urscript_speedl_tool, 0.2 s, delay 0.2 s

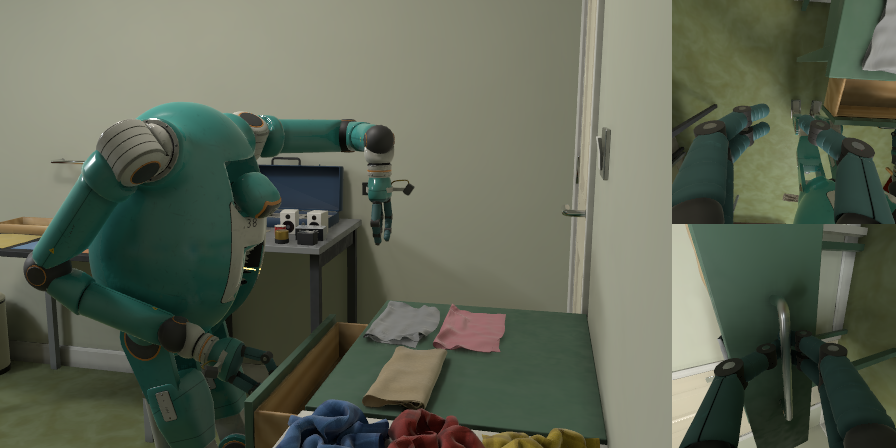R -119 565 1398, 90 35 -26, -33 94 9, 0, tips 0 -4 143, 12 1 145, -12 2 144. L 105 346 1782, 1 100 0, -27 0 -96, 32, tips 0 25 146, 12 -24 147, -12 -24 147. Base. Camera 1299, 0 17 98, 100 1 0

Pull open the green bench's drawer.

speedl(in_tool([0.003, 0.015, -0.043, 0.00, 0.00, 0.00]), a=5) # right
rq_move(255) # right
set_thumb([0.000, 0.000, 0.000]) # right
set_index([0.000, 0.000, 0.000]) # right
set_middle([0.000, 0.000, 0.000]) # right
speedl(in_tool([0.000, 0.000, 0.000, 0.00, 0.00, 0.00]), a=5) # left
rq_move(191) # left
set_thumb([0.000, 0.000, 0.000]) # left
set_index([0.000, 0.000, 0.000]) # left
set_middle([0.000, 0.000, 0.000]) # left
set_base([0.000, 0.000, 0.00])
